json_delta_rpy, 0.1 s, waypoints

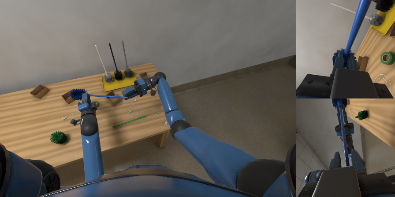R 495 125 1112, -48 87 -10, -3 -13 -99, 30. L 513 362 1076, 92 38 -8, -3 -14 -99, 14. Base. Head 0 55. Camera 102 0 1641, 57 0 -82, 0 -100 0

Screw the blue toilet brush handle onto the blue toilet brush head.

{"right": {"position": {"x": -3.4, "y": -2.2, "z": 3.8}, "rotation": {"roll": -2.3, "pitch": -20.0, "yaw": -2.0}}, "left": {"position": {"x": 0.2, "y": 0.3, "z": 0.2}, "rotation": {"roll": -0.4, "pitch": 0.0, "yaw": 0.6}, "grip": 0.00}, "base": {"forward": -0.6, "left": 0.6, "turn_left": 0.0}, "head": {"pan": -0.1, "tilt": 0.0}}
